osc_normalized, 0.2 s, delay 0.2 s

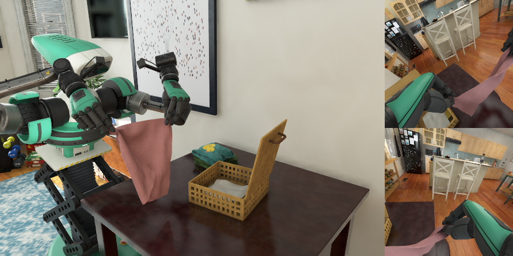R 558 -167 1089, 34 33 -88, 84 -53 13, 0, tips 17 40 125, 24 51 126, 6 46 125, -11 43 56, -22 42 51. L 577 48 1063, -3 -25 -97, -97 25 -3, 0, tips 14 -39 125, 24 -49 125, 4 -48 126, -10 -43 56, -22 -42 51. Camera 1264 -603 1352, -63 71 -32, 75 66 -3

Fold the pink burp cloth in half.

[-0.016, -0.002, -0.050, 0.060, 0.001, 0.048, 0.99, 0.000, 0.000, 0.000, 0.000, 0.000, 0.000, 0.000, 0.000, 0.000, 0.000, 0.000, 0.000, 0.000, 0.000, 0.000, 0.000, -0.002, 0.030, 0.089, -0.059, -0.111, 1.00, 0.000, 0.000, 0.000, 0.000, 0.000, 0.000, 0.000, 0.000, 0.000, 0.000, 0.000, 0.000, 0.000, 0.000, 0.000]
